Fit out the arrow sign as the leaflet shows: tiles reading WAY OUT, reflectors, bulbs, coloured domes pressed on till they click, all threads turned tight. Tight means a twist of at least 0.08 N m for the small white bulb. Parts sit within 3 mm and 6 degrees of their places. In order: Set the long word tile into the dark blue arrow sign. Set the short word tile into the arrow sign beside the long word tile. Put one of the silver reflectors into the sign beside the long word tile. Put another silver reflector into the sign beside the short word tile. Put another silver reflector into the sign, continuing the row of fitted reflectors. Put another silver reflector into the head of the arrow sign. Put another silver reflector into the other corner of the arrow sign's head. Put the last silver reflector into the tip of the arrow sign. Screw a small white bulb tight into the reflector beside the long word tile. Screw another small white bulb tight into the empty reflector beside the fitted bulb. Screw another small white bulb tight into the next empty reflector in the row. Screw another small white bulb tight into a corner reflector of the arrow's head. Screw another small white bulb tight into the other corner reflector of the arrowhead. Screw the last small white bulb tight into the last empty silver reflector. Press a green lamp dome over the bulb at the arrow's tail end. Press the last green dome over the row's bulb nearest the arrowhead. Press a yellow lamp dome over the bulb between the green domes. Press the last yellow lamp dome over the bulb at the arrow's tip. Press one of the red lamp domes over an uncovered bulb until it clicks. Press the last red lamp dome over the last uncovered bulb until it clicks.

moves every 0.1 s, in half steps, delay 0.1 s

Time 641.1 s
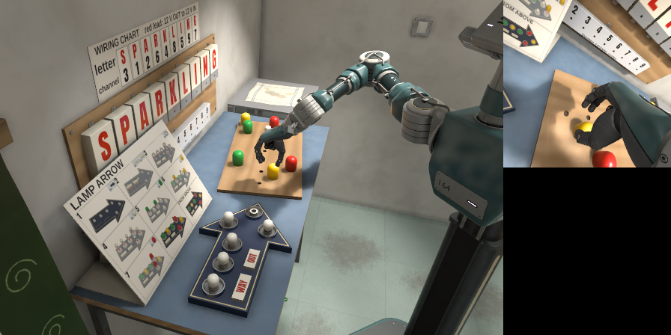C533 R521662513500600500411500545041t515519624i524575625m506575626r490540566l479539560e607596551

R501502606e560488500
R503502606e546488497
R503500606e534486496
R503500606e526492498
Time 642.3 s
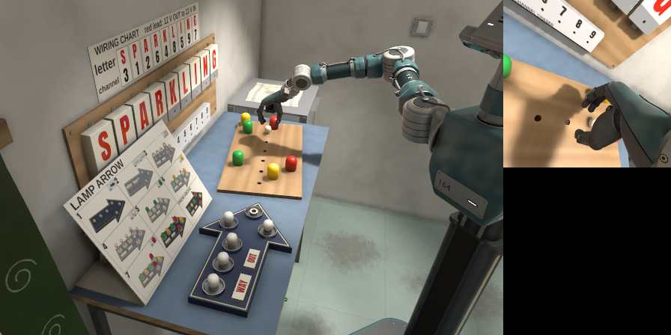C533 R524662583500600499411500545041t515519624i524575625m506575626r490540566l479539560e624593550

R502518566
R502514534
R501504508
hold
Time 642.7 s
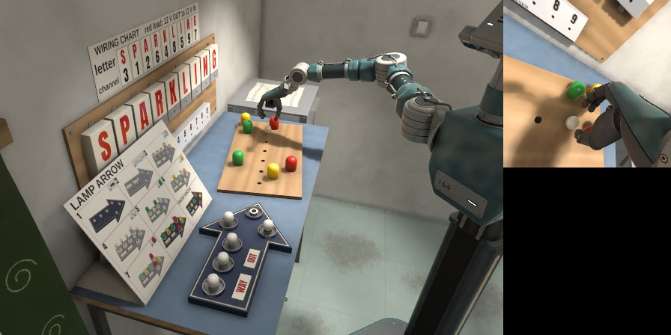C533 R525665598499600500410500544041t515519624i524575625m506575626r490540566l479539560e619598551

hold
R498530494
R496556494
R496560494
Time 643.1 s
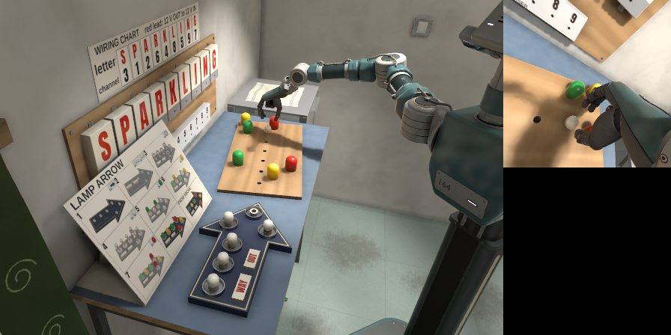C533 R525667598499600500410499544041t515519624i524575625m506575626r490540566l479539560e619598551

R498546494t500503500i500497500m500497500
R501530492t500508500i500491500m500491500
R501518492t500512500i500488500m500488500
R500508494t500511500i500487500m500487500
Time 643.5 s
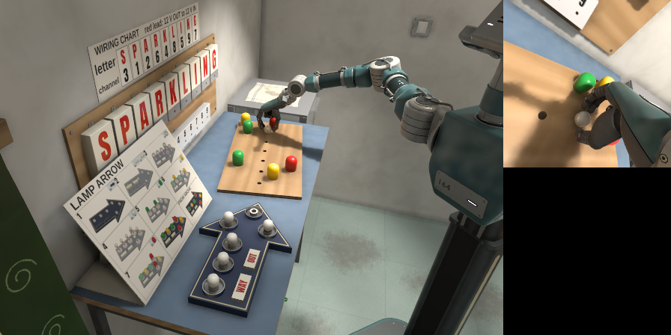C533 R524677598499600500410499544034t515522624i524571626m506571626r490540566l479539560e616601551

Rt500509500i500494500m500494500
Rt501504498i499498499m500498498
Rt502513496i498496498m500495497r500500498l500500498
Rt502520492i498491496m500491495r500500497l501500497
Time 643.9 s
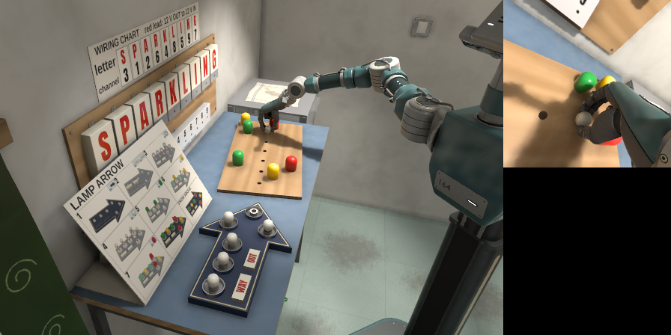C533 R524678598499600500410499544021t515528625i524563626m506564626r490540566l479539560e616601551

Rt502521493i498490497m500490496r500500497
Rt502521493i498488496m499488495r500500497l501501497
Rr500500497
R500496494r500500497l500500498
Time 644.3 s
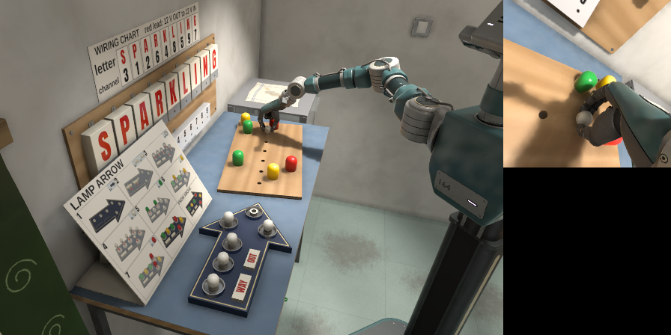C533 R524678598499600500410499544019t515530624i523563625m506564625r490540563l479539556e616601551

R502490494r500500497l500500498
R502480494
R501472492500498500500r500501497l500501498
R497456478500482500500
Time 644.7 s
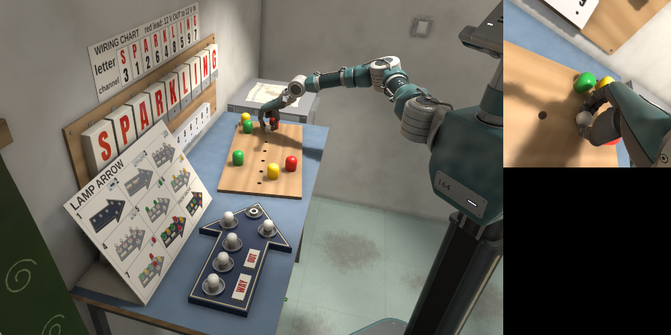C533 R525676598499600500410499544019t515529624i523563625m505563625r490540559l479540554e616601551

R497448456500462498500
R493460423502448500500t501521493r499501499l500501499
R489478397502440500500
R484490383500436500500
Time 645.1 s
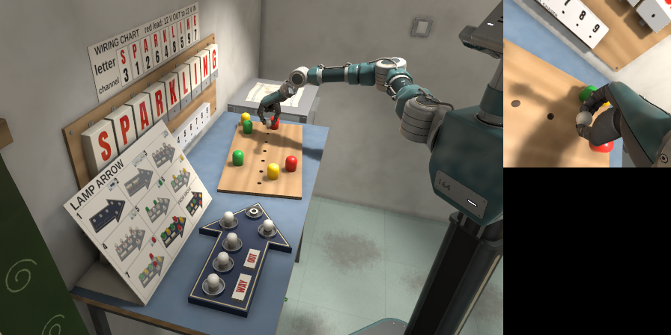C533 R524667590499600500402499522019t515529624i523563625m505563625r490541557l478541552e621602551

R484496381500436500500r500501499
R486500379500436500500
R486502379500436498500
R484502379500436498500
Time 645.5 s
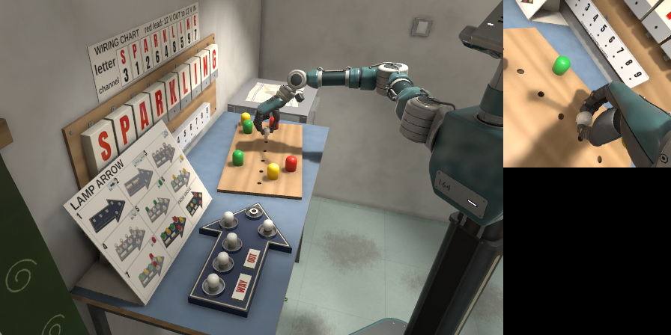C533 R521666566499600501403499476019t514529624i523562625m505563625r490542556l478542551e622606551

R484500379500436500500e450520501
R486500379500438500500e448522499
R486500379500438498500
R484500379500436498500
